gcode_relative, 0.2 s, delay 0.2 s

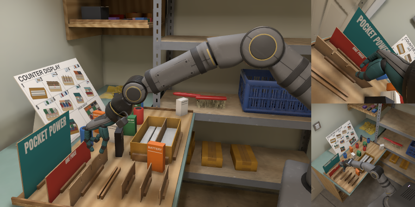R 658 159 98, 6 2 -100, 96 28 6, 8, tips 12 25 105, 13 53 105, 5 37 62. Base. Camera 189 664 461, 46 -83 -32, -88 -48 1

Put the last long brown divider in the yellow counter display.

G91 G1 X-0.1 Y0.8 Z-0.9 A0.0 B0.0 C0.0 S7.7
